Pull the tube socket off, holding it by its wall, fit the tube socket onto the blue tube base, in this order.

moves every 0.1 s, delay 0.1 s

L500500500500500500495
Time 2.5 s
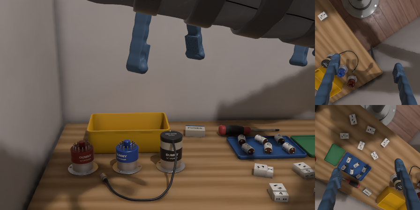C519 R583537439500600500434500425124e655491477 L504528382500600500434500425124e476488307

L500503504500497500500
L501506511500491500490
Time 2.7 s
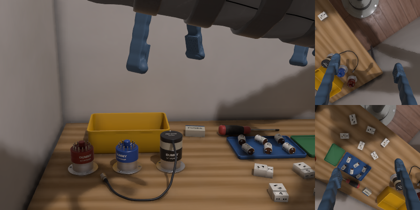C519 R583537439500600500434500425124e655491477 L504528382500600500434500424124e476488307

L502511519500485500500
L503513524500481500494
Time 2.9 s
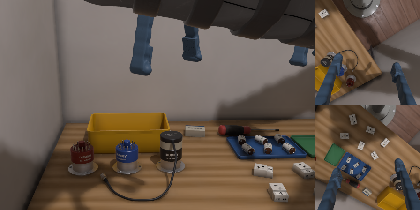C519 R583537439500600500434500425124e655491477 L504529384500600500439500421114e476488309

L503515526500479500500
L502515527500478500495
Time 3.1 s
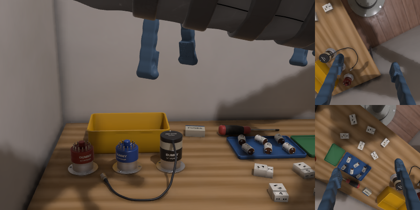C519 R583537439500600500434500425124e655491477 L505532388500600500448500414110e475489313

L502516527500477500500
L502516528501477500495
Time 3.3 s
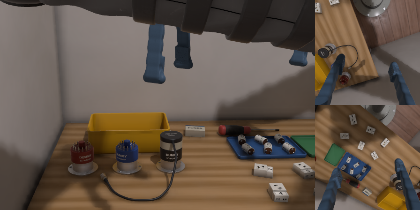C519 R583537439500600500434500425124e655491477 L505534393500600499460500408105e475491317

L503516527501478500500
L503516527501478500495
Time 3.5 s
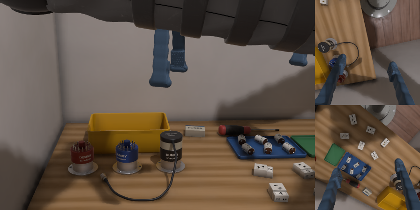C519 R583537439500600500434500425124e655491477 L506537397500600500473500404099e475492322

L503516528500478501500
L503516528500477500495
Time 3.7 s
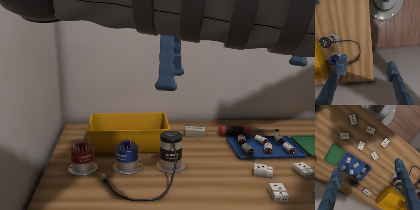C519 R583537439500600500434500425124e655491477 L506540402500600500486500401094e476494326

L503515528500478500500
L503516527501478500495
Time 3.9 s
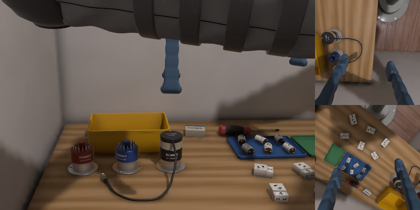C519 R583537439500600500434500425124e655491477 L507542407500600499499499400089e476496331

L502516527501478501500e505517525
L502516527501477501500
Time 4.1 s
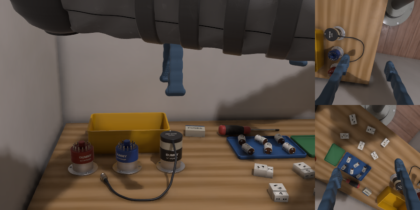C519 R583537439500600500434500425124e655491477 L507545411500600499512499401084e477498335

L502516527501477500500
L503516528501478500500
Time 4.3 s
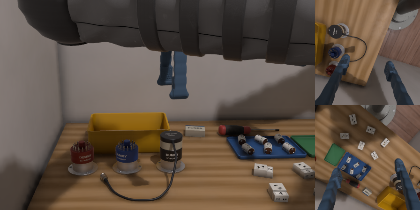C519 R583537439500600500434500425124e655491477 L508548416500600500525500403084e478501339

L503516528500478500500
L503517528500478500500
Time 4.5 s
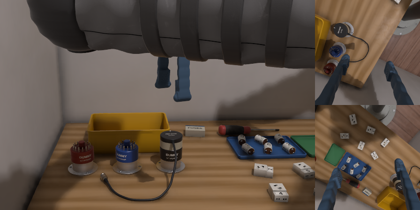C519 R583537439500600500434500425124e655491477 L508550421500600500538500407084e479504343

L502518527500478501500
L502518527501478501500
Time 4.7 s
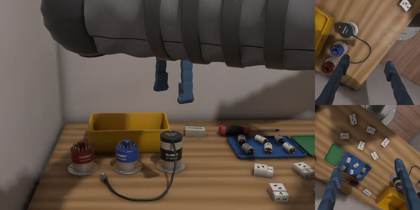C519 R583537439500600500434500425124e655491477 L509553425501600499550499413084e481506348

L503519527501478501500
L503520527501478500500
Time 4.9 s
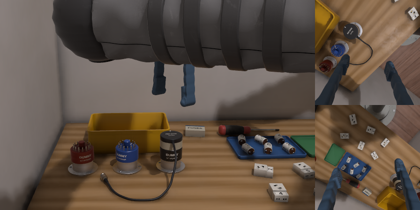C519 R583537439500600500434500425124e655491477 L509556430500600499561499420084e483508352

L503522527501478500500
L502523527500478500500e513512521
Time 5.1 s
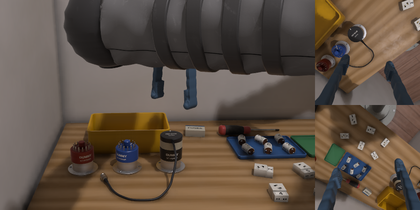C519 R583537439500600500434500425124e655491477 L509560435500600500570499429084e485510356

L502525527500477500500e514513521
L502528527500478501500e514511520
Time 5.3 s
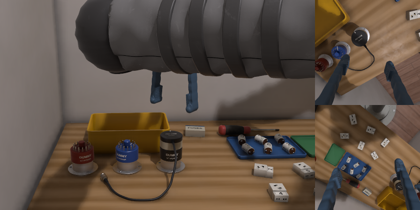C519 R583537439500600500434500425124e655491477 L510564439501600499579499439084e487513359

L503533526501479501500e514514519
L503537524501481501500
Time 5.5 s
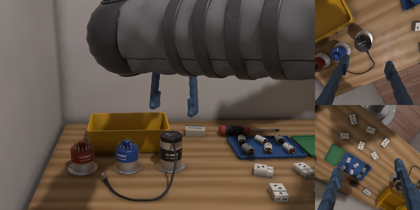C519 R583537439500600500434500425124e655491477 L510568444500600499586499450084e490515363

L502536518501485500500
L501531512501491500500
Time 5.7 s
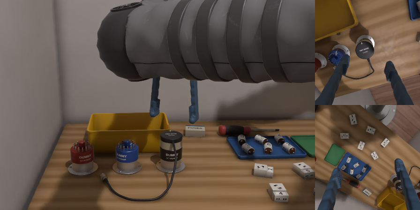C519 R583537439500600500434500425124e655491477 L511575448500600499592499460084e492517366

L500522506501495500500
hold
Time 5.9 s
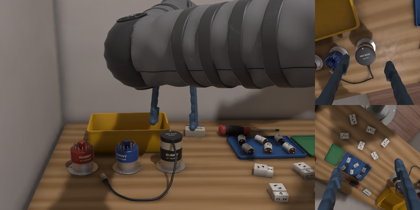C519 R583537439500600500434500425124e655491477 L511580450500600499594499465084e494520368

hold
L500501500
